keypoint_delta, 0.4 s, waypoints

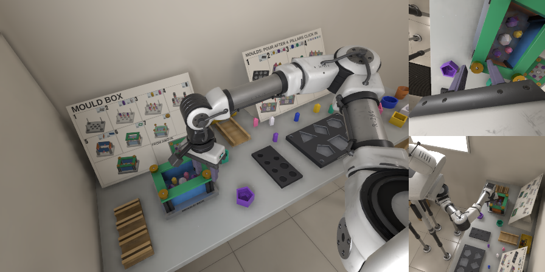R -48 493 377, 0 100 0, -84 0 55, 45. Base. Camera 597, -7 67 74, 99 11 0

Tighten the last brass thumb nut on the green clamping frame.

R505444490530500481471500519 B500500500
